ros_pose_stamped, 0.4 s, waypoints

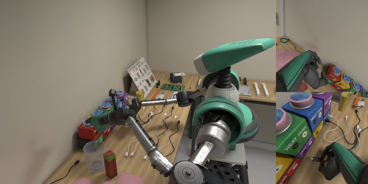R 610 -143 49, 43 41 -81, 13 -91 -39, 0, tips 15 38 106, 20 52 108, 6 45 63, -11 43 56, -22 42 51. L 547 241 357, 50 -73 -46, -76 -63 17, 15, tips 18 -26 107, 17 -68 107, 6 -43 74, -10 -40 67, -21 -39 60. Base. Camera 53 972 895, 33 -84 -43, -94 -35 -4
right_pose: {position: {x: 0.6104, y: -0.1431, z: 0.0488}, orientation: {x: -0.950, y: -0.018, z: -0.229, w: 0.212}}
right_gripper: {position: 0.0000}
right_thumb: {thumb_x: 0.0154, thumb_y: 0.0381, thumb_z: 0.1063}
right_index: {index_x: 0.0198, index_y: 0.0525, index_z: 0.1081}
right_middle: {middle_x: 0.0063, middle_y: 0.0449, middle_z: 0.0627}
right_ring: {ring_x: -0.0106, ring_y: 0.0427, ring_z: 0.0557}
right_little: {little_x: -0.0221, little_y: 0.0418, little_z: 0.0509}
left_pose: {position: {x: 0.5466, y: 0.2409, z: 0.3573}, orientation: {x: 0.793, y: -0.321, z: 0.432, w: 0.286}}
left_gripper: {position: 0.0149}
left_thumb: {thumb_x: 0.0176, thumb_y: -0.0258, thumb_z: 0.1067}
left_index: {index_x: 0.0173, index_y: -0.0680, index_z: 0.1074}
left_middle: {middle_x: 0.0061, middle_y: -0.0434, middle_z: 0.0745}
left_ring: {ring_x: -0.0098, ring_y: -0.0400, ring_z: 0.0665}
left_little: {little_x: -0.0213, little_y: -0.0390, little_z: 0.0598}
base: {forward: 0.0000, left: 0.0000, turn_left: 0.000}

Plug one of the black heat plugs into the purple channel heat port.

right_pose: {position: {x: 0.6326, y: -0.1405, z: 0.0161}, orientation: {x: -0.949, y: 0.056, z: -0.232, w: 0.206}}
right_thumb: {thumb_x: 0.0194, thumb_y: 0.0518, thumb_z: 0.0988}
right_index: {index_x: 0.0219, index_y: 0.0395, index_z: 0.0991}
right_middle: {middle_x: 0.0063, middle_y: 0.0442, middle_z: 0.0633}
right_ring: {ring_x: -0.0108, ring_y: 0.0429, ring_z: 0.0553}
right_little: {little_x: -0.0214, little_y: 0.0411, little_z: 0.0512}
left_pose: {position: {x: 0.5463, y: 0.2409, z: 0.3573}, orientation: {x: 0.792, y: -0.322, z: 0.432, w: 0.286}}
left_gripper: {position: 0.0150}
left_thumb: {thumb_x: 0.0176, thumb_y: -0.0257, thumb_z: 0.1067}
left_index: {index_x: 0.0172, index_y: -0.0682, index_z: 0.1072}
left_middle: {middle_x: 0.0061, middle_y: -0.0428, middle_z: 0.0741}
left_ring: {ring_x: -0.0098, ring_y: -0.0400, ring_z: 0.0668}
left_little: {little_x: -0.0212, little_y: -0.0397, little_z: 0.0594}
base: {forward: 0.0000, left: 0.0001, turn_left: 0.000}
